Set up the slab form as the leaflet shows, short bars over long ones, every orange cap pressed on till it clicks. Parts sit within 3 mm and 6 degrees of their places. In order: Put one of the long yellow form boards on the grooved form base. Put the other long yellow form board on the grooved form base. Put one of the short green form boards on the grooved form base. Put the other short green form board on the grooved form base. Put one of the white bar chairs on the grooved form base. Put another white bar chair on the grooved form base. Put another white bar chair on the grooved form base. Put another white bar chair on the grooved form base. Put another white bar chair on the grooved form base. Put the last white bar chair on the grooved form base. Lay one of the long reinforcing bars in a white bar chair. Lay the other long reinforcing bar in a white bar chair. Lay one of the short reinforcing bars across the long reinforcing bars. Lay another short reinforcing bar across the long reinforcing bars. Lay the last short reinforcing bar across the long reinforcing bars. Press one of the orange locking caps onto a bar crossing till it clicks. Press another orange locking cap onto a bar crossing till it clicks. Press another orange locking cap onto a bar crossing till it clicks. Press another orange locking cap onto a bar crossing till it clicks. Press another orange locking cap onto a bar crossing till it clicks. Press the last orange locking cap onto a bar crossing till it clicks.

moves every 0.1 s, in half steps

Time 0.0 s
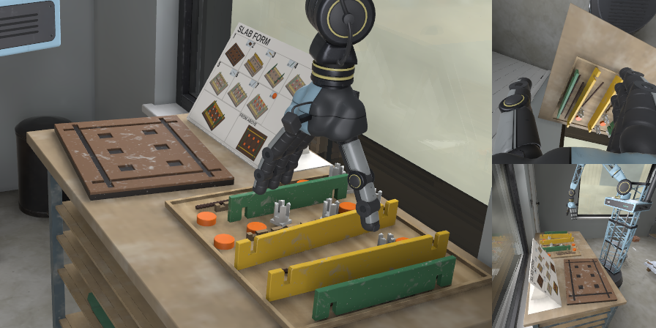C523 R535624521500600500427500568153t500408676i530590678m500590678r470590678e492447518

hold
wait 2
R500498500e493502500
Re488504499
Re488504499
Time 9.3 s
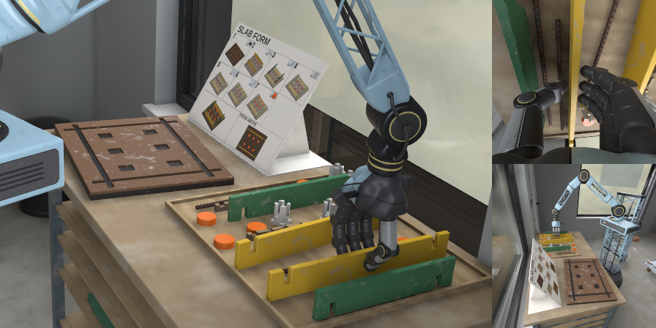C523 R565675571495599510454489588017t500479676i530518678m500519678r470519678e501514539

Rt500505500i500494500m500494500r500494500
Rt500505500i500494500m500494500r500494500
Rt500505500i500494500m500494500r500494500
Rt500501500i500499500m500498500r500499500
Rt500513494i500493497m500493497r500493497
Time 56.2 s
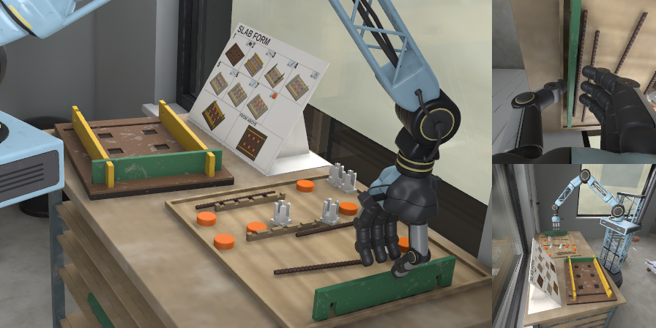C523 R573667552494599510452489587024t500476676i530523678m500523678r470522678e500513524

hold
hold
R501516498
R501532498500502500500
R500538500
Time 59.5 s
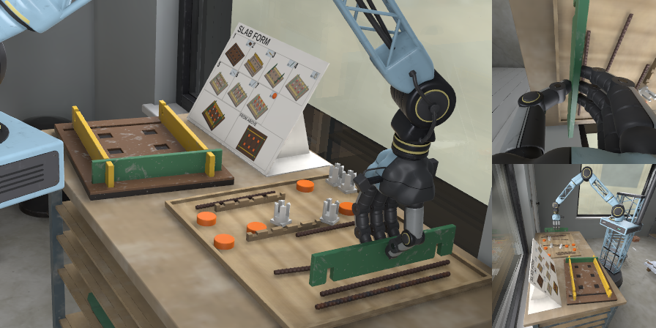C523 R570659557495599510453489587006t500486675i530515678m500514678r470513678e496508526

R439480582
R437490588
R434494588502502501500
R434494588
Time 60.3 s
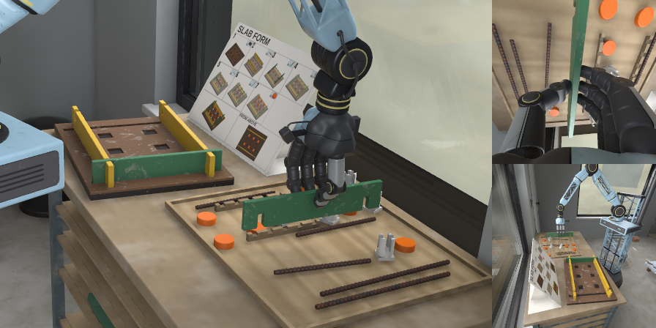C523 R541656595495599510454489588006t500486675i530515678m500514678r470513678e485496547

R434494588t500532481m500481491
R435494591502502501500
R433494590
R434496588e467490563
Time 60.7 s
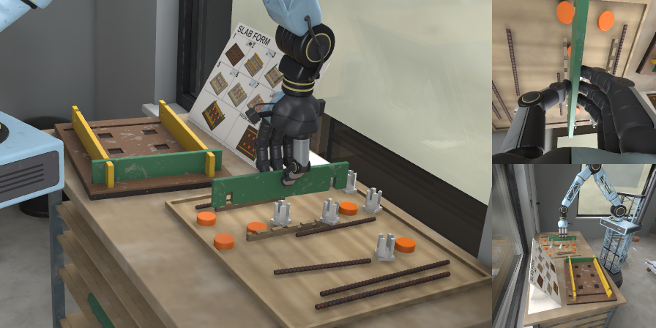C523 R527655614495599511456488589006t500485675i530515678m500514678r470513678e478494559

R434494588500502500500e465492563
R433494590
R433494587
R434494588
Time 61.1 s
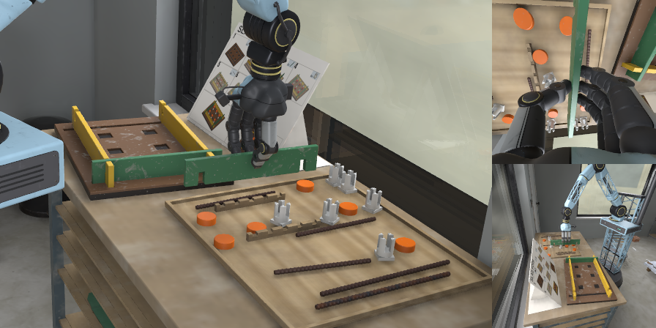C523 R512654633495599510457489589006t500485675i530515678m500514678r470513678e471492572

R434494588
R434494588502502501500
R433494587
R434494588500502500500
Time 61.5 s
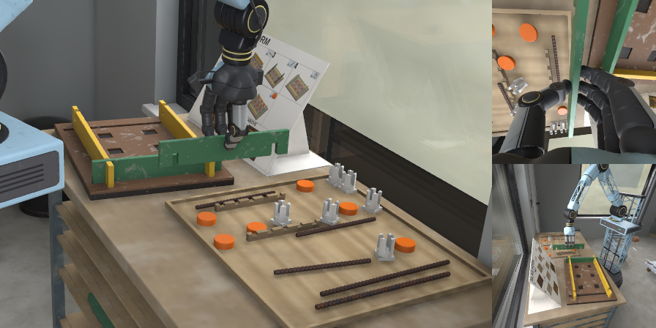C523 R498653652495599511458488590006t500485675i530515678m500514678r470513678e464492583

R434494588
R434494588
R434492588502502501500
R434492588
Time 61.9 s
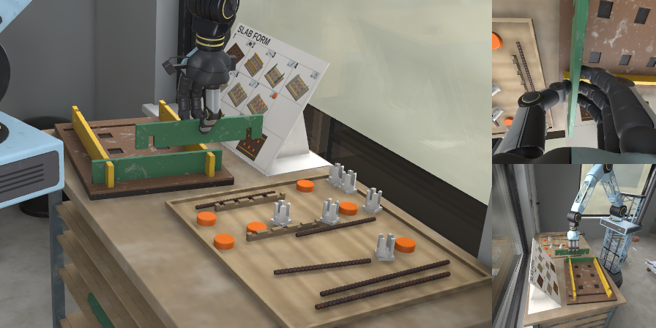C523 R483652672495599510459488591006t500485675i530515678m500514678r470513678e455494595

R434494588e455514556
R433496587500502500500e455516556
R433494590
R434492588
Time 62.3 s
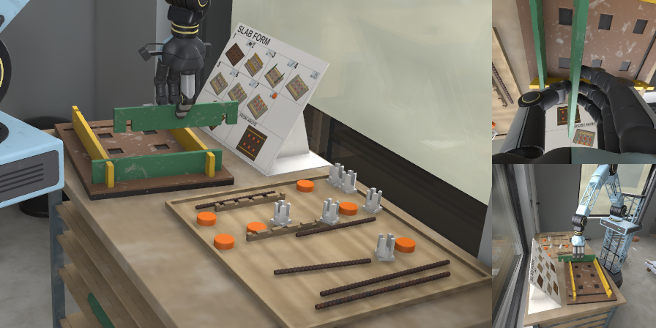C523 R469651691495599510460489591006t500485675i530515678m500514678r470513678e446498606

R435494587
R434494588502502501500
R434494588
R436492587501502498500
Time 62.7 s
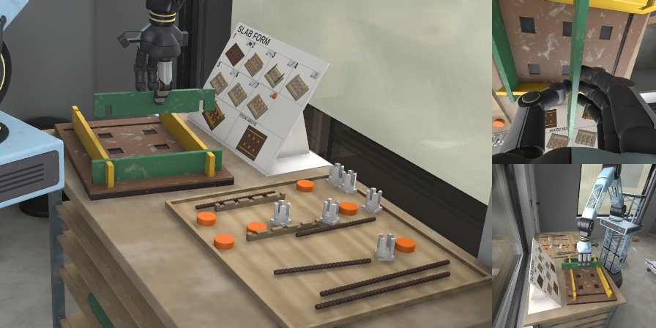C523 R455650710495599510461489591006t500485675i530515678m500514678r470513678e438503617

R436494587501502498500
R434494588
R436494587
R437494585502502501500
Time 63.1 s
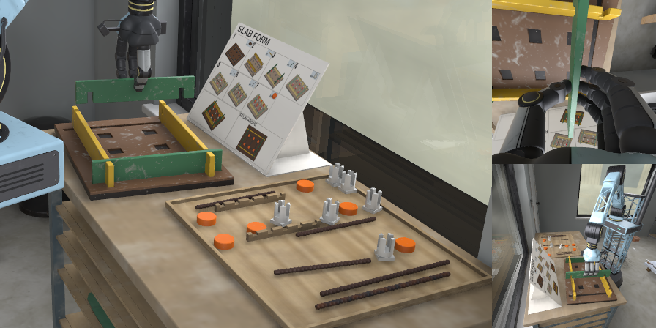C523 R440649729495599510462489592006t500485675i530515678m500514678r470513678e429511627

R441506576
R453520562
R473530537
R490530515
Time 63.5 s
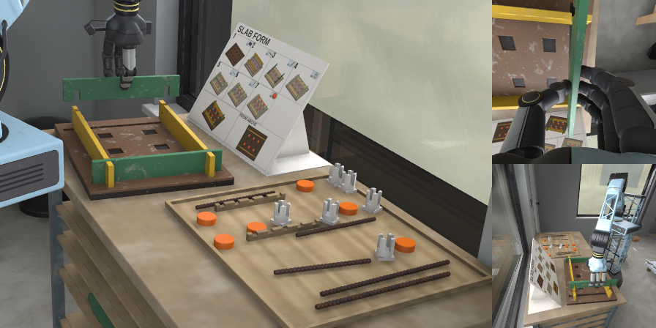C523 R431654740495599510462489592006t500485675i530515678m500514678r470513678e424521635

R502520501
hold
R501500498
hold
hold
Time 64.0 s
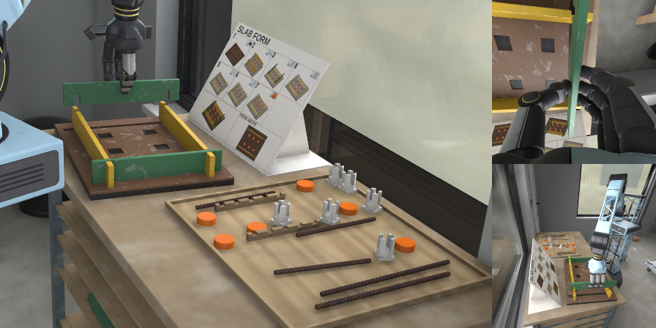C523 R432655740495599511462488592006t500485675i530515678m500514678r470513678e424523636

Rt500532482
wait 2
R498510499503498500500
R496520499506498499500
R497524498506498499500
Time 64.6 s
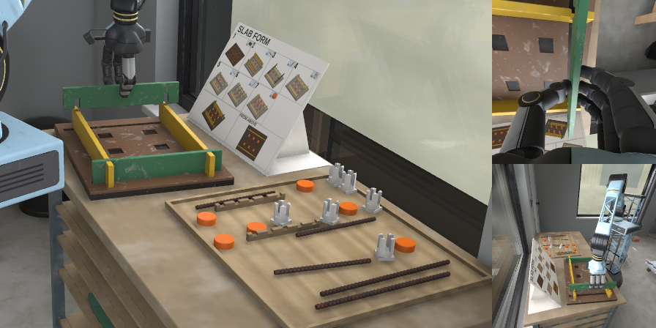C523 R431658740495599513461486591006t500485675i530515678m500514678r470513678e424523636

R498524499
R500528500498500499500
R500532503497500498500
R499534502495500497500
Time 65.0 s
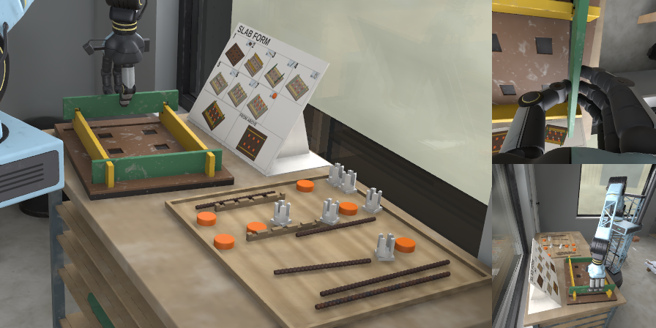C523 R431665741496599512461488591006t500485675i530515678m500514678r470513678e424527638

R500532500496500495500
R500522500498500496500
R500516500498500496500
R503512500500500497500i500481491m500480490
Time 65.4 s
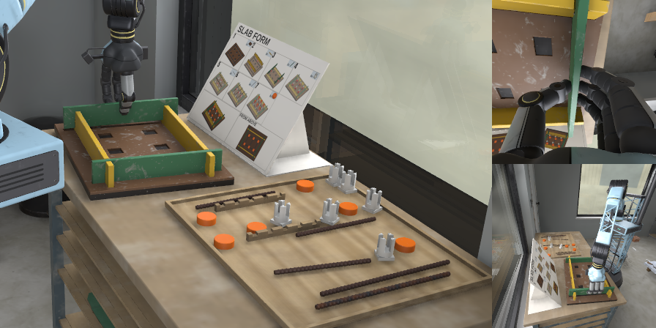C523 R431670741499600510461491591006t500485675i530515677m500514678r470513678e422531641

R500510500503500500500
R500506497506500502500
R498502496509500504500
R497502498509500504500
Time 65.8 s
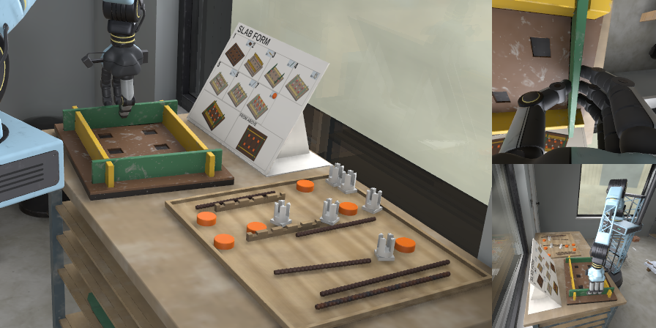C523 R431671740497599514461486591005t500485675i530514677m500514677r470513678e423530641

R495502497508500503500
R497504498500500503500e499502502
R498506499496500502500
R499508502496500502500
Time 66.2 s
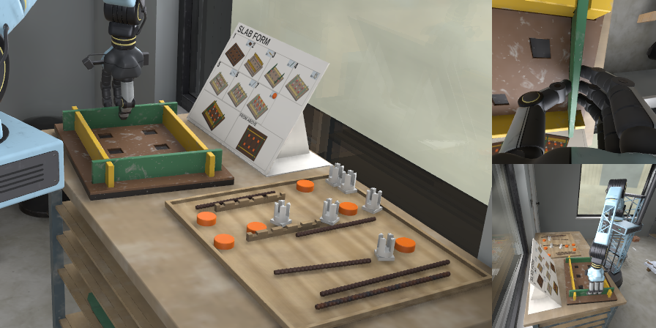C523 R431673740496599514461485591005t500485675i530515677m500514677r470513678e424530640

R502506501498500503500
hold
R502502501
hold
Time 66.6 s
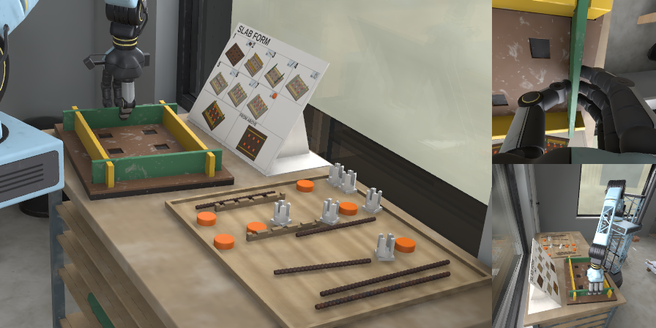C523 R431673740495599514461485591005t500485675i530515677m500514677r470513678e425531641

hold
R501500498t500524488i500486494m500485493r500485494
Rt500508497i500495498m500495498r500495498
R500498500t500499500i500501500m500501500r500501500
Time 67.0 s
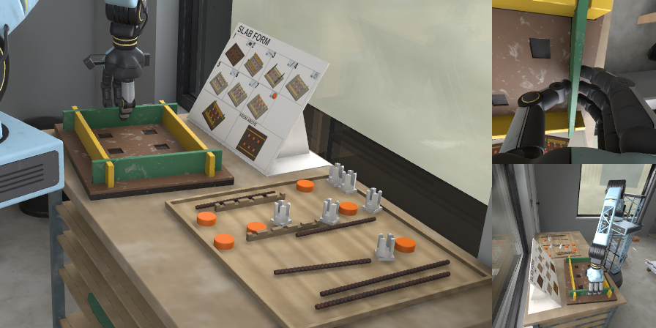C523 R431673740495599514461485591007t500485675i530515677m500515678r470514678e425531641

R500496500
hold
R501496498t500500499i500501500m500501500r500501500
R501496498t500498500i500503500m500503500r500503500
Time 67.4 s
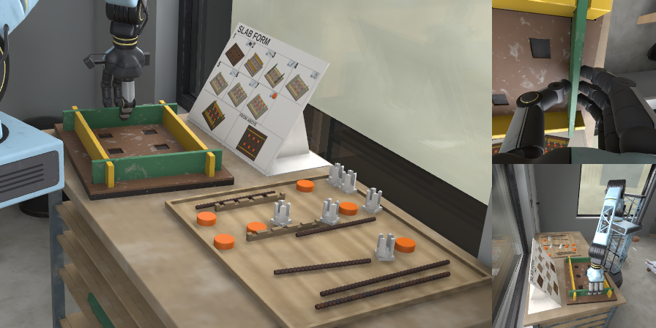C523 R431672740495599514461485591011t500483675i530517678m500517678r470516679e425531641

R500492500t500493500i500507500m500507500r500508500
R500476500t500488500i500510500m500510500r500510500
R502456497t500488500i500511500m500510500r500511499
R509438487i500507500
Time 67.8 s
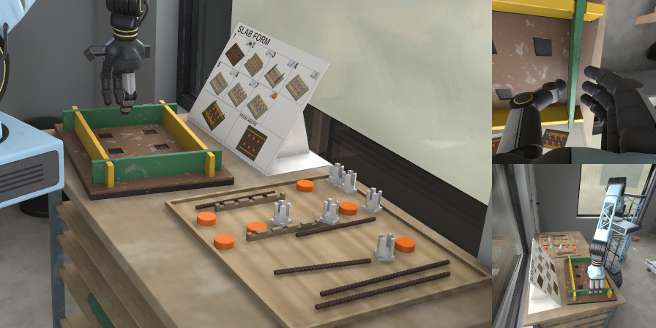C523 R431666740495599514461485591032t500472676i530528678m500527678r470527678e425528639

R520434475498498499500i500503500r500504500
R542456451498494499500
R557488430497492500500
R568504418497490500500
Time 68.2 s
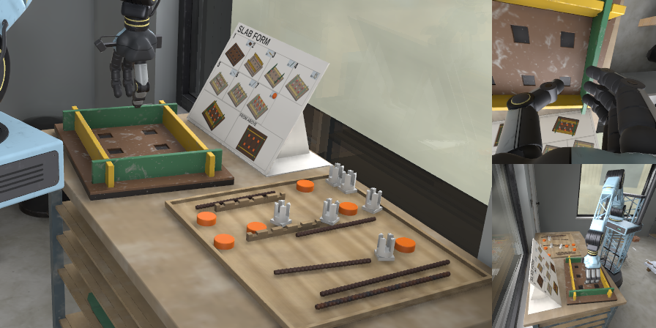C523 R441659728495599513457486589037t500469676i530529678m500529678r470529678e430517631

R568504418497490500500
R567502417497492500500
R567502420498492499500
R567502420498492499500
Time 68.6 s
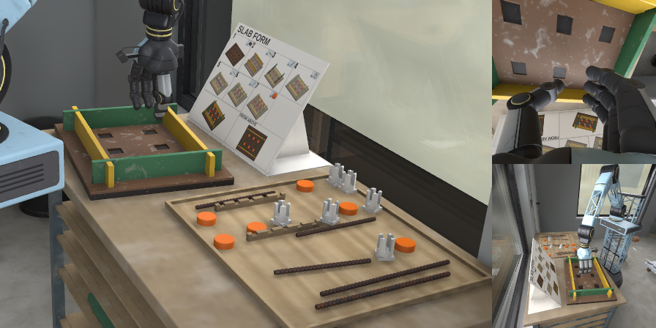C523 R456659710495599512451487586037t500469676i530529678m500529678r470529678e440510622

R567502420497492500500
R569504417496492499500
R568504418496490499500
R565502419498490499500
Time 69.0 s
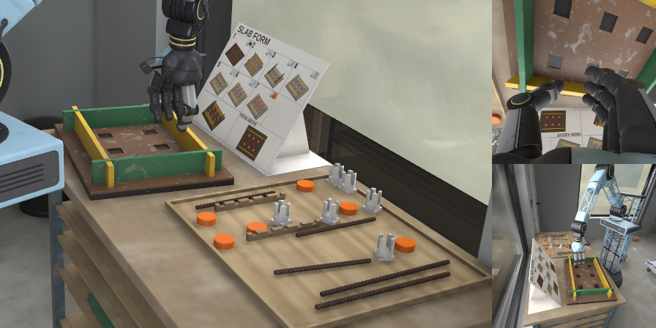C523 R470660693494599510445489583037t500469676i530529678m500529678r470529678e450506612

R568504418498492499500
R568502418497492500500
R567502420497492500500
R568504418498492499500
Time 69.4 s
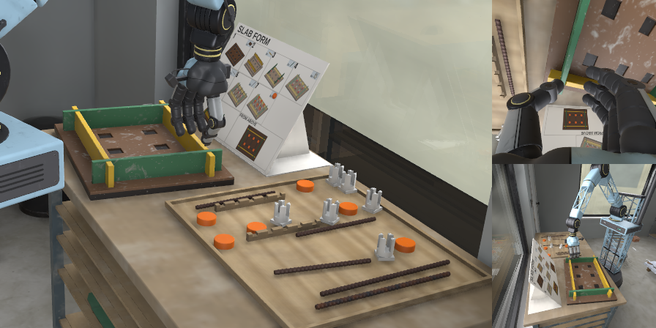C523 R485660675494599509440490579037t500469676i530529678m500529678r470529678e460503601

R568504418497492498500e532490459
R567502417497492498500e530492458
R567502420498492499500e534494453
R568502418497492500500
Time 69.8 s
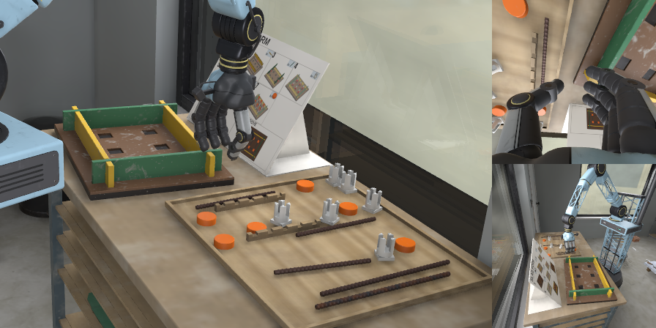C523 R500661657495600507435491576037t500469676i530529678m500529678r470529678e468501591

R568502418497492500500
R565504419498490499500
R567504417498490499500
R567504417498492499500
